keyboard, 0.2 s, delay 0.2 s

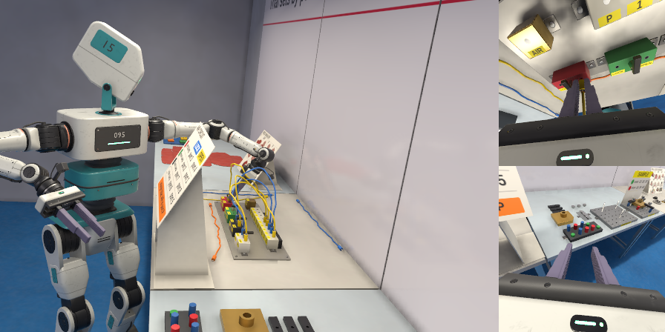R -377 546 1148, 80 47 -38, -43 0 -90, 44. L -9 673 1968, -53 85 4, -6 0 -100, 13. Base. Camera 752, 3 25 97, 99 -11 0

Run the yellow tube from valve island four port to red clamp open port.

L> f10 x12
